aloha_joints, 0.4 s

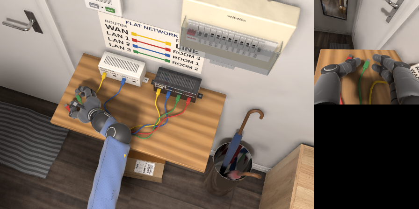R joints -9 32 18 102 -63 -11 96, 674 -426 48, 64 53 -56, 75 -58 31, 30, tips 0 -27 176, 15 26 178, -15 25 178. Torso joints 922. Base. Camera 34 -766 1432, 40 0 -91, 0 -100 0
[-0.164, 0.556, 0.306, 1.772, -1.092, -0.195, 1.683, 0.20, 0.000, -0.027, 0.176, 0.015, 0.026, 0.178, -0.015, 0.025, 0.178, 0.922, 0.000, 0.000, 0.000]

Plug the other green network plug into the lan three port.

[-0.188, 0.486, 0.311, 1.790, -0.989, -0.285, 1.678, 0.14, 0.000, -0.023, 0.176, 0.015, 0.021, 0.178, -0.015, 0.021, 0.178, 0.922, 0.000, 0.000, 0.000]
